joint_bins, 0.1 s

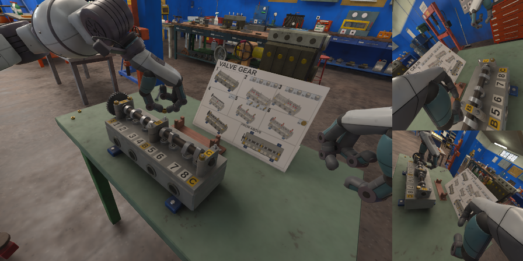R joints 143 80 -88 106 110 -72 -18, 667 -414 221, -1 0 -100, 70 72 0, 10, tips 24 37 133, 26 80 135, 9 54 92. L joints 130 44 -76 123 78 -74 41, 643 10 186, 0 1 -100, -76 65 0, 0, tips 24 -43 133, 28 -71 135, 9 -56 79. Torso joints 285. Base. Camera 341 -347 448, 64 50 -58, 65 -76 6

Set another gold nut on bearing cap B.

128 128 128 128 128 128 128 21 128 128 128 128 128 128 128 128 128 126 129 128 128 127 129 130 0 128 128 128 128 128 128 128 128 128 128 128 128 128
